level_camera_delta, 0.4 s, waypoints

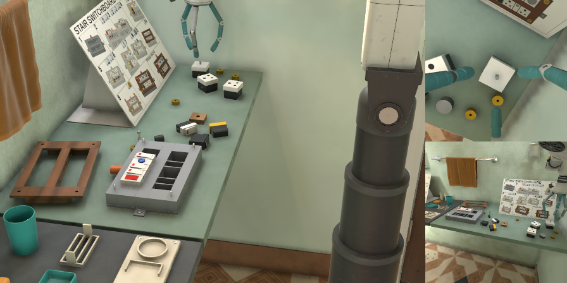R -43 690 1788, 0 100 0, 25 0 97, 64, tips 0 -39 199, 33 19 199, -33 19 200. Base. Camera 779, 0 49 87, 100 1 0

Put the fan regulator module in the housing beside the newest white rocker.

R500550499501499500501t500500500i500500500m500500500 B500500500
